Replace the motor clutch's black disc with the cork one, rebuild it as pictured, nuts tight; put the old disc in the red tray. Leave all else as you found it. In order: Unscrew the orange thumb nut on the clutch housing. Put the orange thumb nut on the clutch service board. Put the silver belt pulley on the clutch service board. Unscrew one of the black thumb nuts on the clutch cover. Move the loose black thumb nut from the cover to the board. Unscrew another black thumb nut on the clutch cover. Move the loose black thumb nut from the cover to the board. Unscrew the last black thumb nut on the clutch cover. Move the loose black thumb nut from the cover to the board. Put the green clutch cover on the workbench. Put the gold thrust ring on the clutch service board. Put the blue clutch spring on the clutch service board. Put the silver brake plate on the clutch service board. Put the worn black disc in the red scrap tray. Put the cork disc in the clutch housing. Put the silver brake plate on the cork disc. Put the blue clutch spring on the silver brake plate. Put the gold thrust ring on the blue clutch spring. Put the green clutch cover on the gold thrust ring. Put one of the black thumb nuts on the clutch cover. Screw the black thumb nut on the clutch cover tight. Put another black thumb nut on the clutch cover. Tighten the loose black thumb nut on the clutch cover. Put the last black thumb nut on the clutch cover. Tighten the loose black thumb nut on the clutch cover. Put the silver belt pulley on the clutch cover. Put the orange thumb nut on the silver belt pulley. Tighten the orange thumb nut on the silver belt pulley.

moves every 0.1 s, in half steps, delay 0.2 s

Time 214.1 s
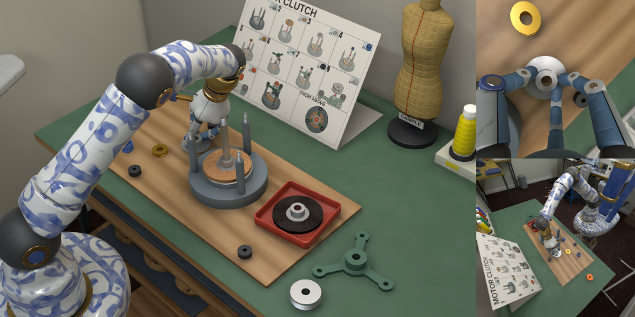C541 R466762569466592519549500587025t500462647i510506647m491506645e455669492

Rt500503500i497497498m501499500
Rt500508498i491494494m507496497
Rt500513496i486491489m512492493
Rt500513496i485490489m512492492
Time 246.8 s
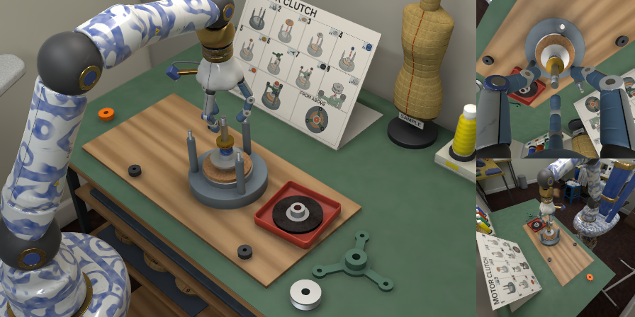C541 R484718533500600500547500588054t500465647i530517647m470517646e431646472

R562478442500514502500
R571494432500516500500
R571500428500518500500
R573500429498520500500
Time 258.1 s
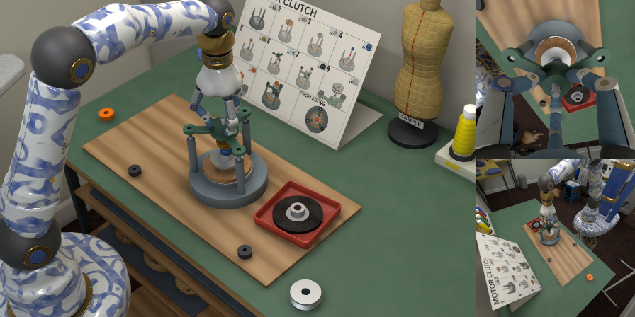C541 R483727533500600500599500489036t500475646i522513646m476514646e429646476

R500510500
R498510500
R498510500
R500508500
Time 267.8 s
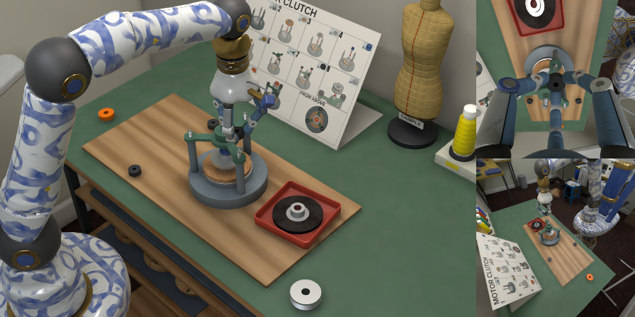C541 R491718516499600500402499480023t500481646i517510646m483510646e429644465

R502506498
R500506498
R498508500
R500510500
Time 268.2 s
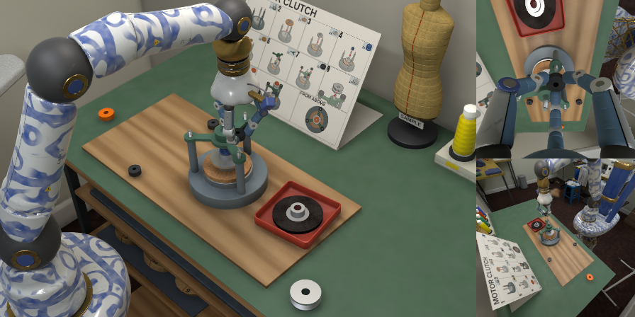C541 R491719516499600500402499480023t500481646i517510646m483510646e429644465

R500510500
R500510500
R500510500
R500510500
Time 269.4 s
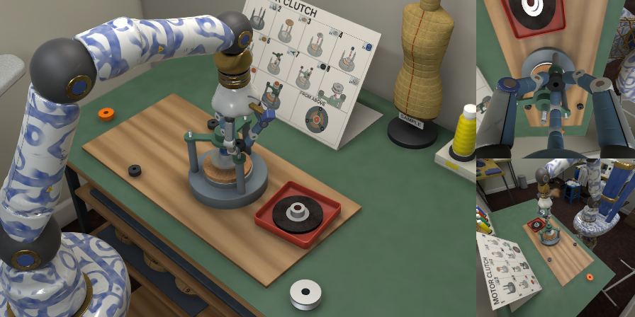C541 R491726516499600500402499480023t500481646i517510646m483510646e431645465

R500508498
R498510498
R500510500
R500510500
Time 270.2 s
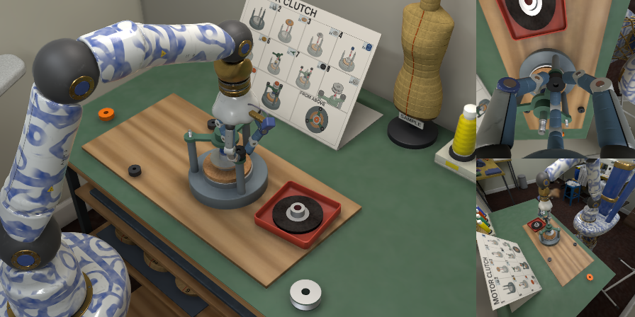C541 R491730516500600500402500480023t500481646i517510646m482510646e432645465

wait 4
R500500500500508500500
R500500498500544500500t500511495i486493493m513492494
R500500498500584500500i487493494m512492494
R500500500498602500500t500510495i488494494m512493494
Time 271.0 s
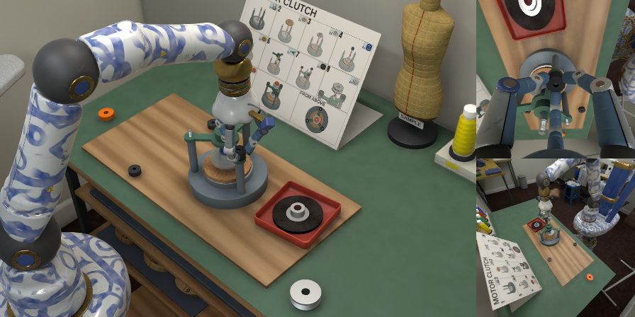C541 R491730516500600500400500495023t500481646i517510646m482510646e431645466

R500500500498606500500
R500500500500606500500t500509496m512493495
R500500498500606500500
R500500498500606500500m511493495
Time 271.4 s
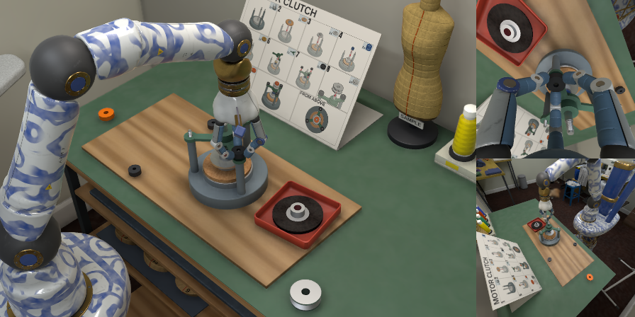C541 R491730516500600500420500560024t500481646i517510646m482510646e430645468

R500500500500606500500
R500500500500606500500i489493495
R500500500500606500500
R502500500500606500500
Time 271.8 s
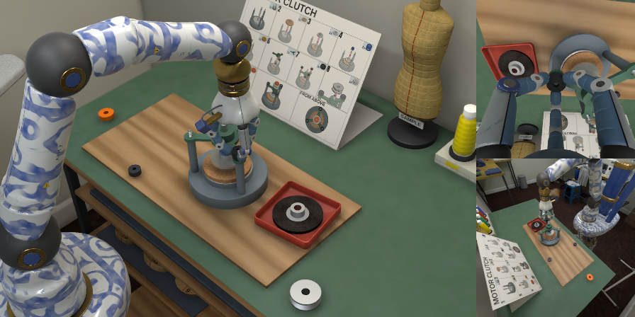C541 R491730516500600500498500600024t500481646i517510646m482511646e428644470

R500500500500606502500
R500500500500606502500i487494494m510492495
R500500500500606500500
R500500500500606500500
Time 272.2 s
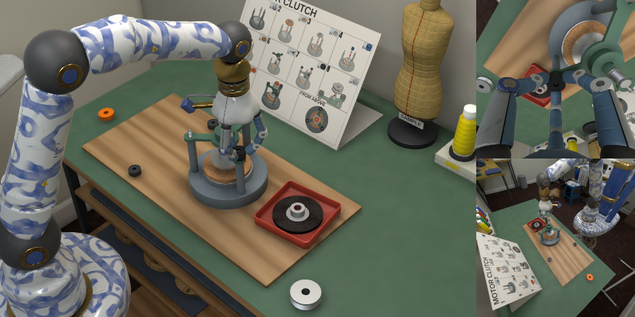C541 R491730516499600500572501570024t500481646i518510646m483511646e427644471

R500500500500606500500
R502500500498606500500
R500500500498604500500
R500500498500606500500
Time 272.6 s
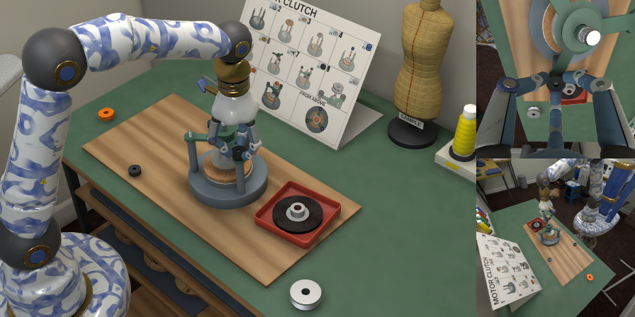C541 R491730516500600500600500506024t500481646i518510646m483510646e426644473

R500500498500606500500
R502500498500606500500
R502500500500606500500
R500500500500606500500
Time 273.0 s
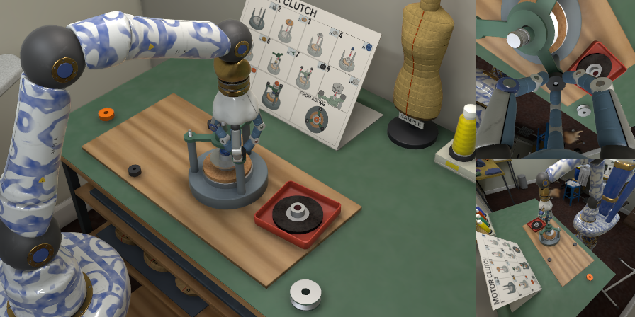C541 R491730516499600500573500432024t500481646i518510646m483510646e425644475

R500500498498606500500
R500500498498606500500
R500500500500604500500t500507497i491497496m508495496
R500500500500604500500t500502499i497499499m503498499
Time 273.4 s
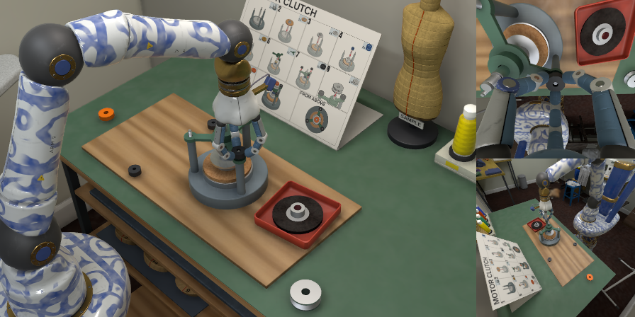C541 R491730516499600499500499400024t500480646i517510646m482509646e424644477

R500500498498598500500t500499500i501500500m499500500
R500500500500560500500t500499500i501500500m499501500
R500500500500510500500t500498500i502501500m499501500
R500500498500454500500t500498500i502502500m498501500
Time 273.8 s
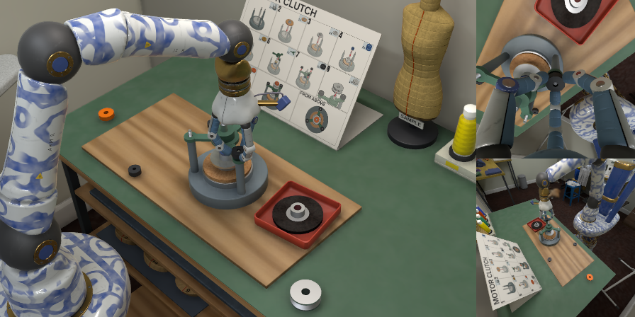C541 R491730516499600500432500427027t500479646i519510646m481510647e423645478

R500500498500412500500t500495500i504503500m496502500
R500500500500396500500
R500500500500392500500m498502500
R500500500502392500500
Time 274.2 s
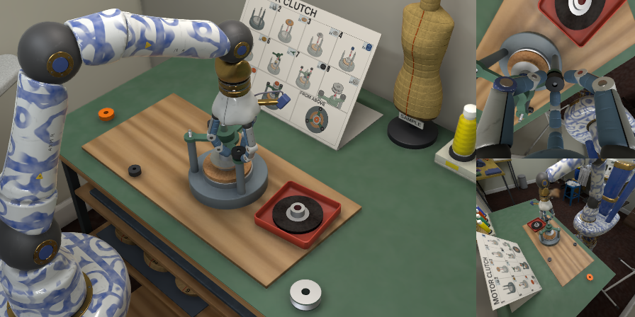C541 R491730516499600500470499405033t500475646i521512646m478512647e424645477

R500498500502392500500
R500498500500392500500
R500500500500392500500
R500500500502392500500
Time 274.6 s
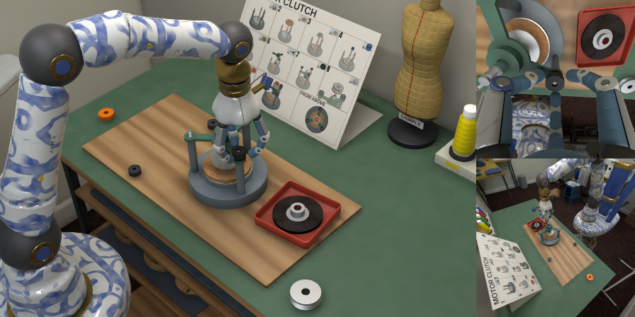C541 R491730516499600500550500413037t500473646i523513646m477513647e425644475

R500500500502392500500
R500500500500392500500e509500487
R500500500500392500500
R500500500500392500500
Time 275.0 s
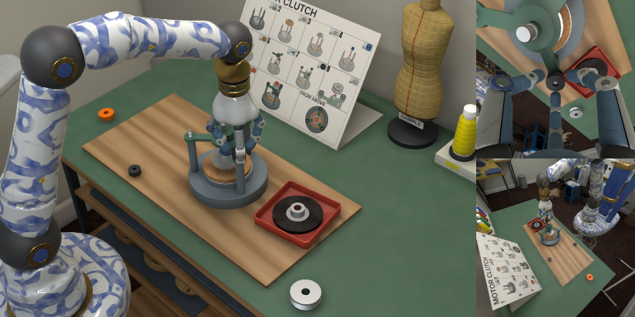C541 R491730516500600500598500478037t500473646i523513646m477513647e426644473

R500500500500392500500
R500500500500392500500
R500500500500392500500
R500500500500392500500
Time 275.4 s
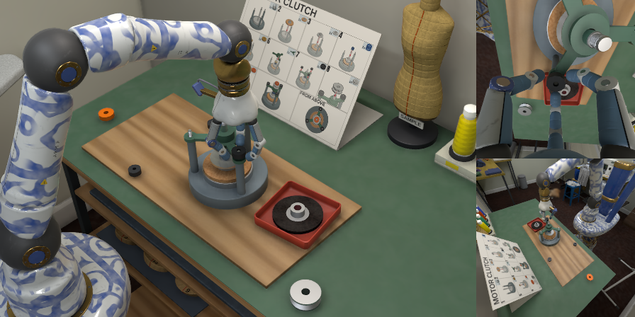C541 R491730516500600500582500557037t500473646i523513646m477513647e427644471

R500500500500392500500
R500498500500392500500
R500498500500392500500
R500500500500392500500
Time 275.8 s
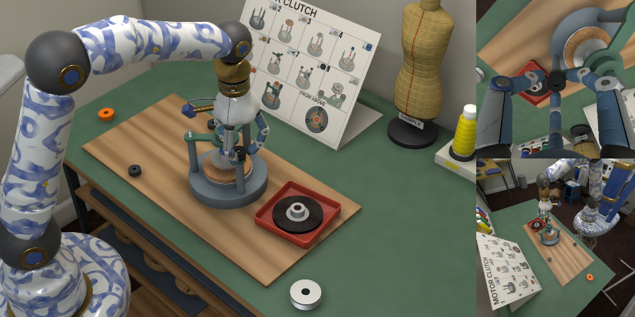C541 R491730516500600500512500599037t500473646i523513646m477513647e428644470

R500500498500392500500
R500500500500394500500
R500500500500392500500
R500500500500392500500
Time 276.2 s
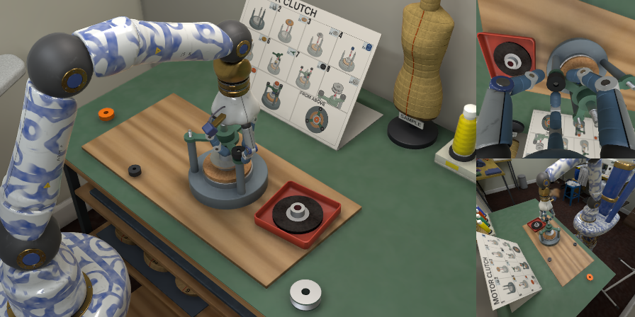C541 R491730516500600500428500569037t500473646i523513646m477513647e429645468

R500500500500392500500t500502500i498499500m502499500
R500500500500392500500t500505500i496498500m504498500
R500498500500400500500
R500498500500438500500t500505500i496498500m504497500
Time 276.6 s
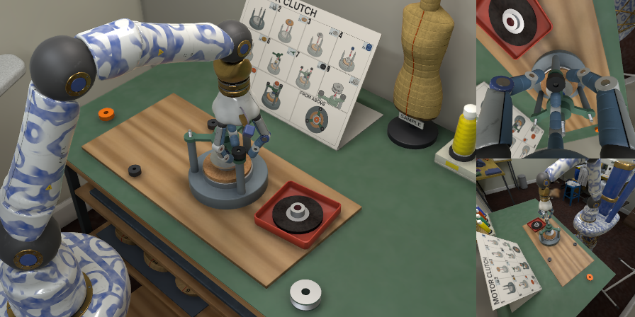C541 R491730516500600500400500504035t500474646i522513646m478513647e431645466

Rt500505500i496498500m504497500
Rt500505500m501500500
Rt500501500i499500500m502499499
Rt500504498i495497498m507497497
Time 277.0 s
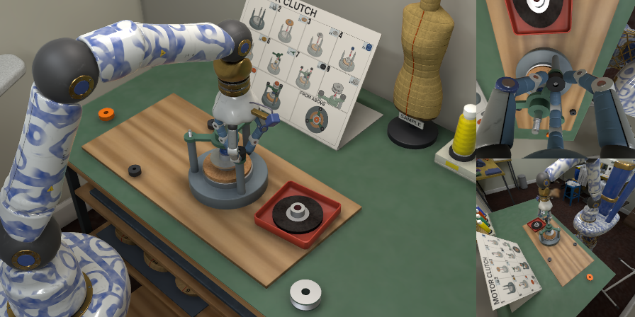C541 R491730516500600499406500467026t500480647i518511647m481511647e431645466

Rt500507496i491494495m512493494
Ri492495496m510494496
Rt500506497
R500500498500524500500m509495496
R500500500500568500500
R500500500500598500500t500507497i492496496m510495495
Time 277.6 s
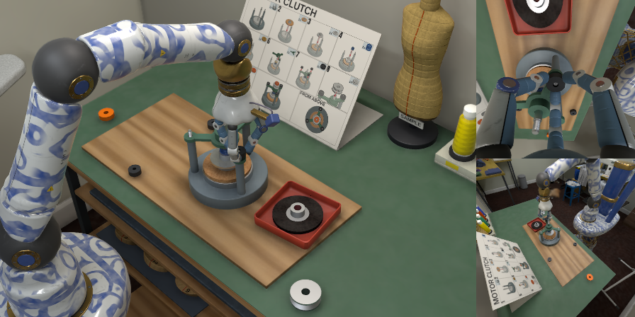C541 R491730516500600499403500474024t500480646i517510646m482510647e431645466

R500500500500606500500t500508497i490495496m511494495
R500500498500608500500t500509497i489495495m511493495
R500500498500608500500t500509496i488494494m512492494
R500500500500610500500
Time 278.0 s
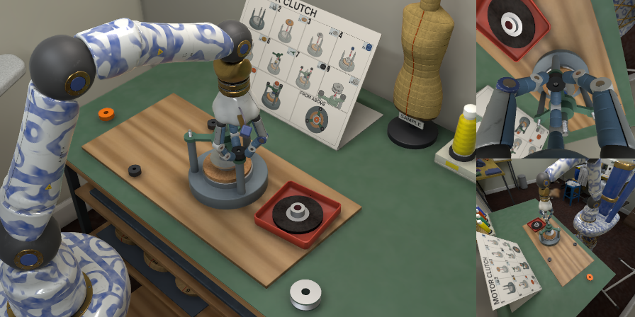C541 R491730516500600500413500550024t500481646i518510646m482511646e430645468

R500500500500610500500
R500500500500608500500m512491494
R500500500500608500500
R500500500500608502500
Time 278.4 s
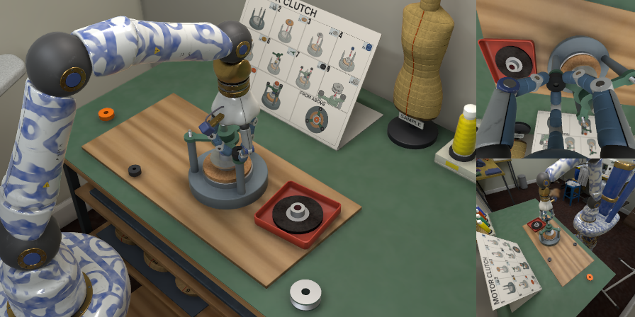C541 R491730516500600500479500598024t500481646i518510646m483511646e428644470

R502500500500608502500
R502500500498608500500
R500500500498608500500
R500500498500608500500i487495494m510492494
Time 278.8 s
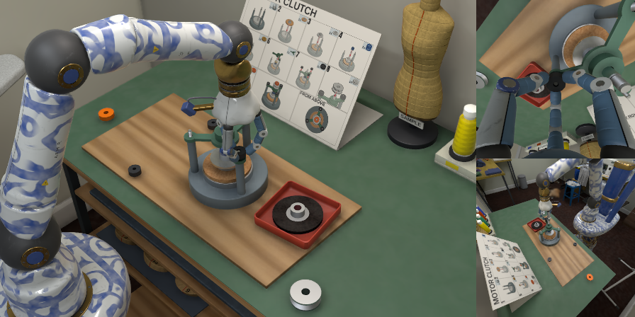C541 R491730516500600499558501582024t500480646i518509646m483510646e427644472

R500500498500610500500
R500500498500610500500
R502500498500608500500
R500498498500608500500
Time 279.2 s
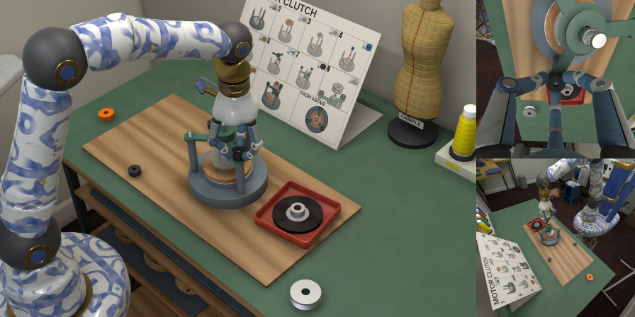C541 R491730516499600500600501501024t500480646i518509646m483510646e426644473

R500500498498608500500
R500500498498608500500
R500498498500608500500e498500500
R500500498500608500500
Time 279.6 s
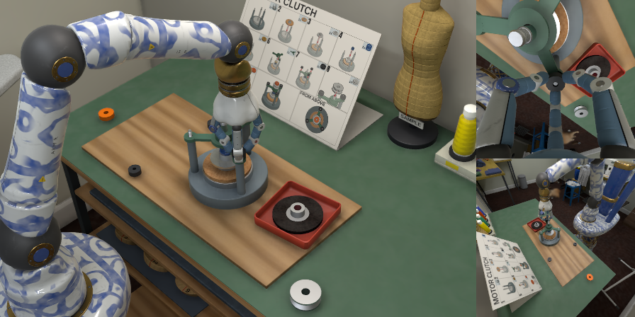C541 R491730516499600500568500427024t500480646i517509646m483509646e425644475

R500500498500608500500
R500500500498608500500i488496495m510493495
R500500500498610500500
R500498498500610500500t500505498i494498498m506496498
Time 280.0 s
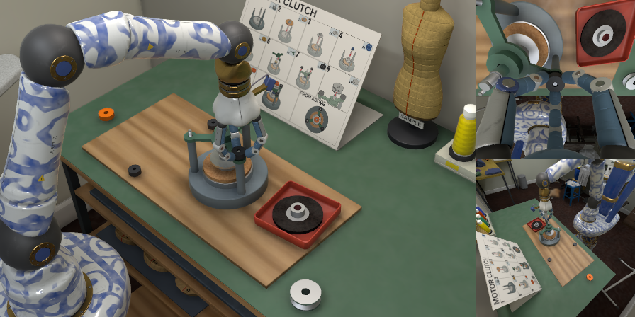C541 R491730516499600500492500400024t500480646i517509646m482509646e424645476

R500500498500608500500t500499500i500499500m501500500
R500500500498580500500t500499500i501500500m500501500
R500500500498536500500t500498500i502501500m499501499
R500500500500484500500t500498500i502501500m498501499
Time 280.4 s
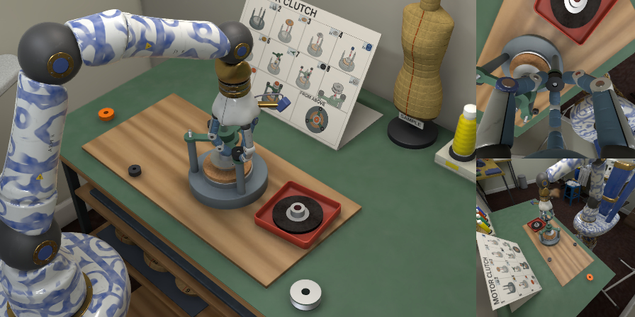C541 R491730516499600500432499427027t500478646i518510646m481510647e423645477

R500500500500432500500t500497500i502502500
R500500500500400500500t500497500i503502500m497501500
R500498500500392500500m498502500
R500498500502392500500t500498500i502502500m498502500
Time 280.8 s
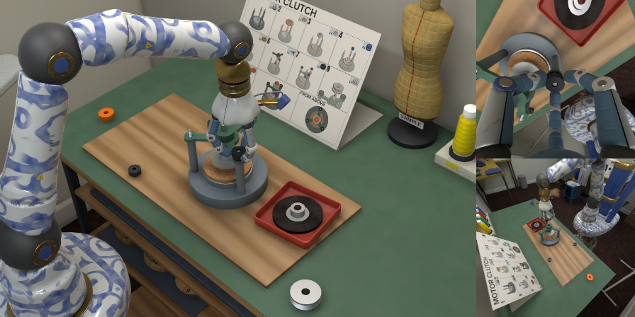C541 R491730516499600499480499402033t500475646i521511646m478511646e424645477

R500500500502392500500i502502500
R500500500500392500500
R500500500500392500500
R500500500500392500500
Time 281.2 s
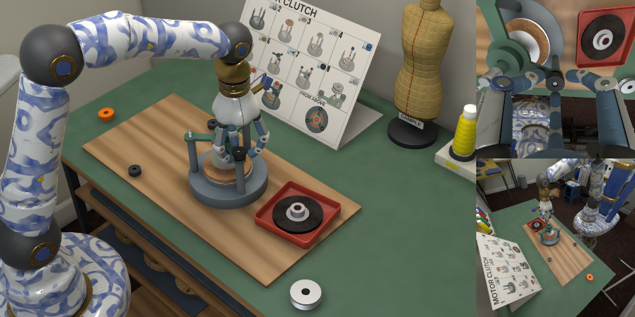C541 R491730516500600499550500413037t500474646i523513646m477513646e425644475

R500500498500392500500
R500500500500392500500
R500500500502392500500
R500500500502392502500
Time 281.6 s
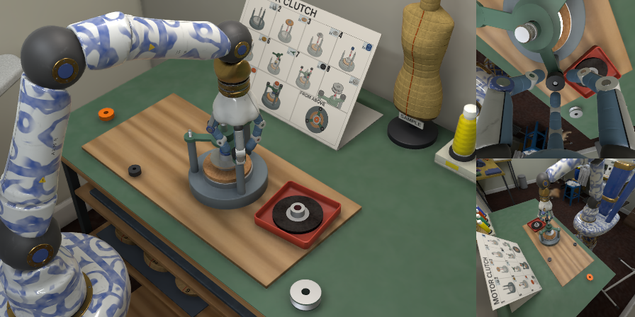C541 R491730516500600500599500489037t500473646i523513646m477513646e426644473

R500500500500392500500
R500500500500392500500
R500498500500392500500
R500500500500392500500
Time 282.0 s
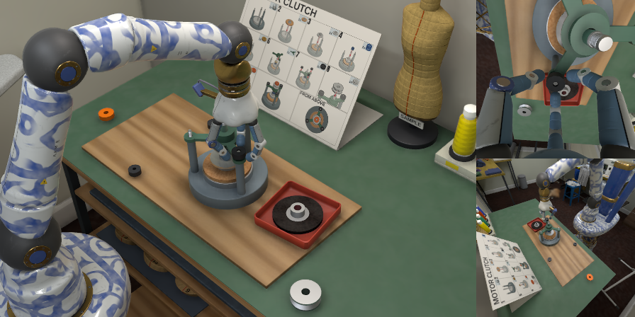C541 R491730516500600500582500557037t500473646i523513646m477513646e427644472

R500500500500392500500
R500500500500392500500
R500500500500392500500
R500498500500392500500
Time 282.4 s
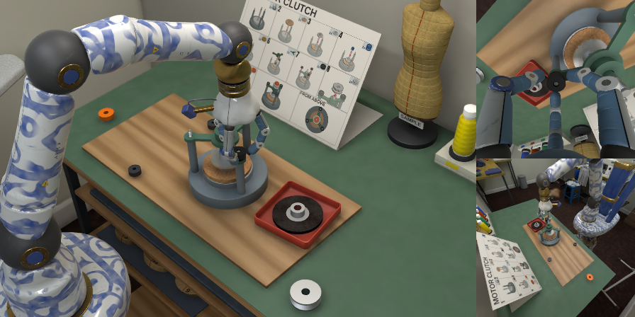C541 R491730516500600500512500599037t500473646i523513646m477513646e428645470

R500498500500392500500
R500500500500392500500e509500487
R500500500500392500500
R500500498500392500500
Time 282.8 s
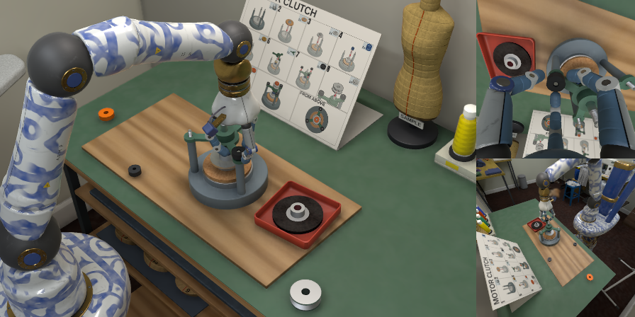C541 R491730516500600499428500569037t500473646i523513646m477513646e430645468

R500500500502394500500
R500500500502394500500t500505500i497498500m503499500
R500500500500392500500
R500500500500416500500i497498501m503498501
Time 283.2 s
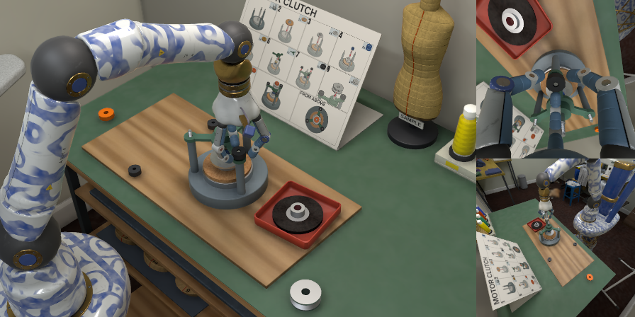C541 R491730516500600500400500504036t500474646i523513646m477513646e431645466

R500498500500460500500t500505500i497498500m503498500
Ri496498500m503498500
Rt500502500i496498500m504498500
Rt500499500i496498500m500501500
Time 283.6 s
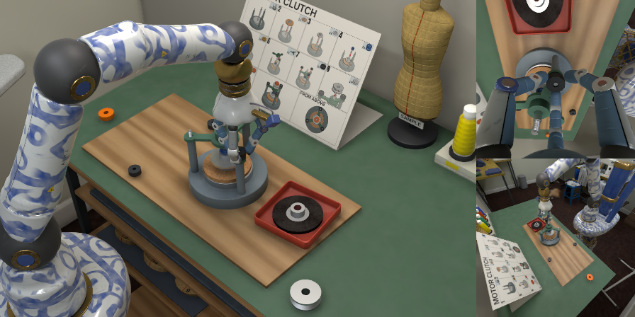C541 R491730516500600499406499466027t500480647i519511646m481511646e432645465

Rt500504499i498498499m503498499
Rt500508497i493496496m508496496
R500500500500526500500t500509497i492496496m509494496
R500500500500570500500
R498500500500598500500
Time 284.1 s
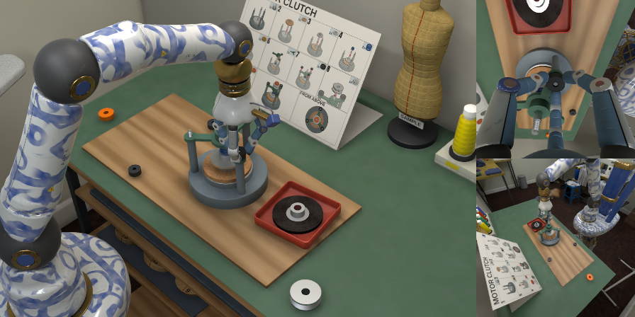C541 R491730516500600500403499474025t500481647i517510646m482511646e432645466

R498500500500608500500t500508496i491495495m509494495
R500500500500608500500t500509496i490494495m510493495
R500500500500608500500t500510495i489494494m511492494
R500500500500608500500
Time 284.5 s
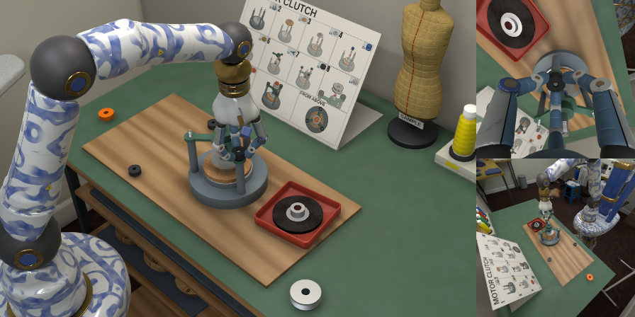C541 R491730516500600500413500550024t500481647i517510646m482511646e430645468

R500500500500608500500
R500500500500608500500
R502500500500610502500
R502498500500608502500
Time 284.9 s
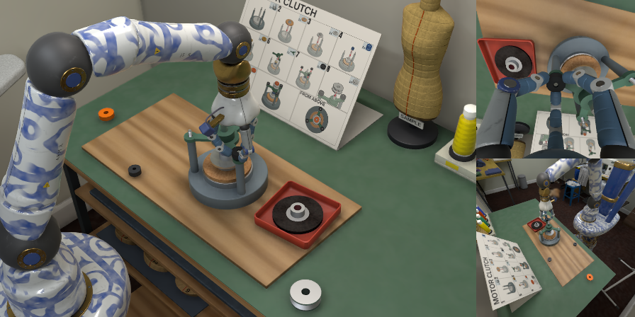C541 R491730516500600500489500599024t500481646i517510646m482511646e428644469

R502500500498608500500
R500500500498608500500
R502498500500610500500
R502498498500608500500
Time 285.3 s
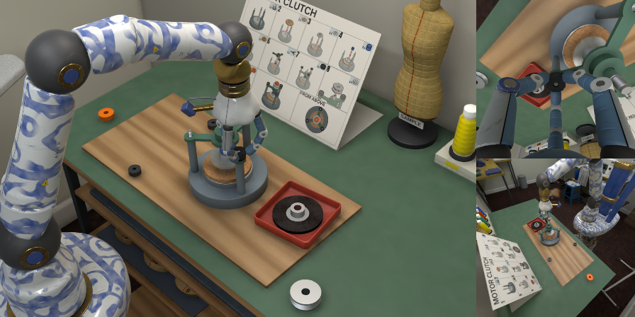C541 R491730516499600499566501575024t500481646i518510646m483511646e427644471

R502500498500608500500
R502500498500608500500
R502498498500608498500
R502498498498610500500t500510496i488495495m509492495
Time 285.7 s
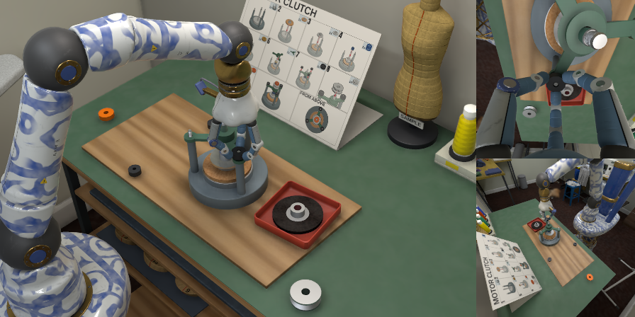C541 R491730516499600500600501502024t500480646i518509646m483510646e426644473

R500500498500610500500
R500500498500608500500
R500498498500608500500
R500500498498608500500
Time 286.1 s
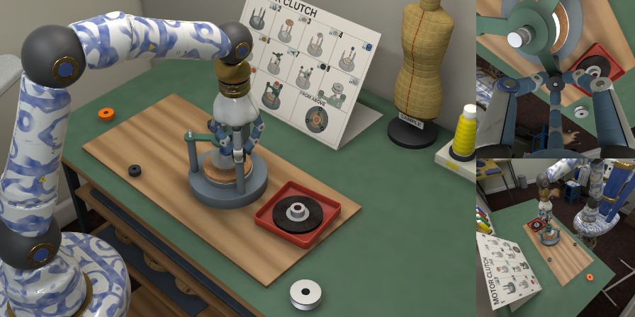C541 R491730516499600500575501434024t500480646i518509646m483510646e425644475

R500500498498608500500
R500500498500608500500
R500500498500608500500e498500500
R500500498498608500500t500505498i494498498m505496498
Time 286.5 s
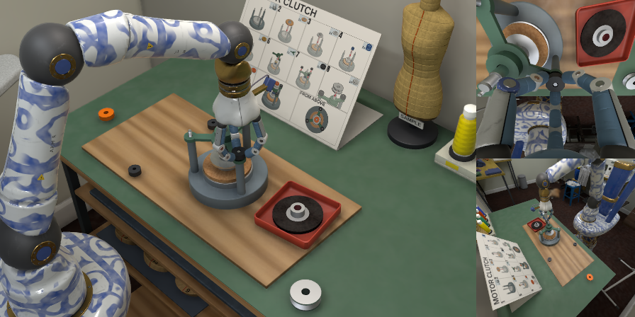C541 R491730516500600500492500400024t500480647i517509646m482509646e424644476

R500500498498608500500t500501500i501500500m501500500
R500500500500582500500t500499500m500501500
R500500500500538500500t500498500i502501500m499501500
R500500500500482500500t500498500i502501500m498501500
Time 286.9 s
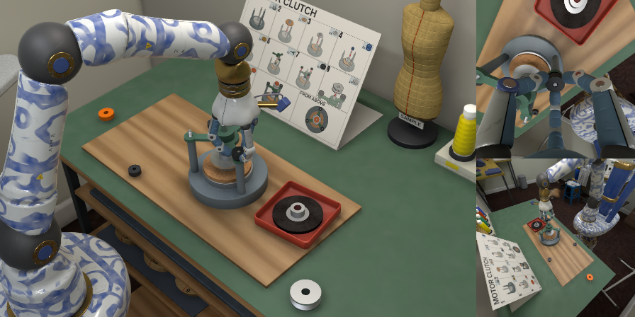C541 R491730516500600500434500425026t500479647i518510646m481511646e423645477

R500500500500430500500t500497500i502502500
R500500500500400500500t500495500i504503500m496502500
R500498500500392500500m497502500
R500498500500392500500
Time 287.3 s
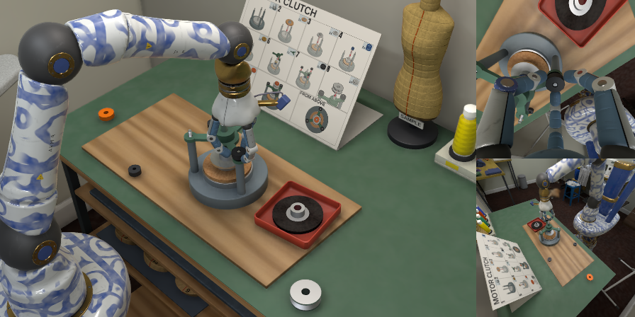C541 R491730516500600500480500402034t500474647i521512646m478512646e424645477

R500500500500392500500
R500500500500392500500
R500500500502392500500
R500500500502392500500
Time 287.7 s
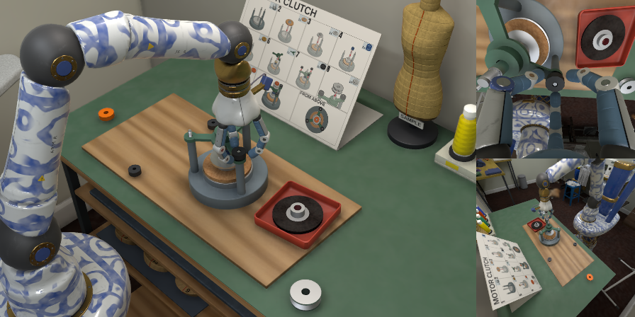C541 R491730516500600499550499413038t500473647i523513646m477513646e425644475

R500500500500394500500
R500500500500392500500
R500500498500392500500
R500500498500392500500
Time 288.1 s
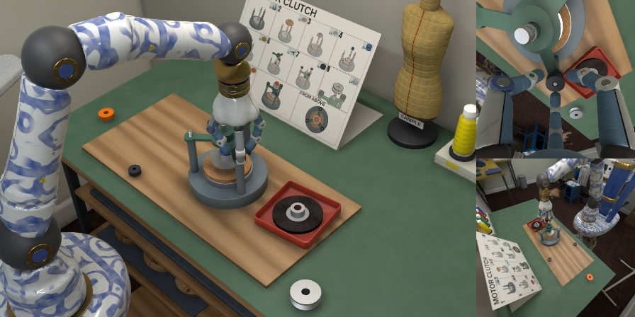C541 R491730516500600500599500489038t500473647i523513646m477513646e426644473

R500500500500392500500
R500500500500392500500
R500498500500392500500
R500498500500392500500
